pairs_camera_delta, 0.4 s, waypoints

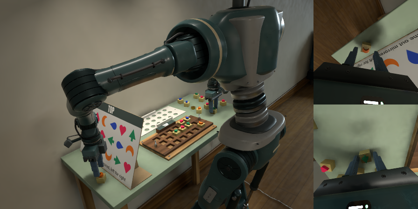R 329 26 1377, 9 91 40, -66 35 -66, 42. L -223 247 914, 9 91 40, 6 -40 91, 46. Base. Camera 628, -9 -91 -40

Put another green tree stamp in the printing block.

R: position x=+1 y=+0 z=+0 grip=-16 | L: position x=+0 y=+0 z=+0
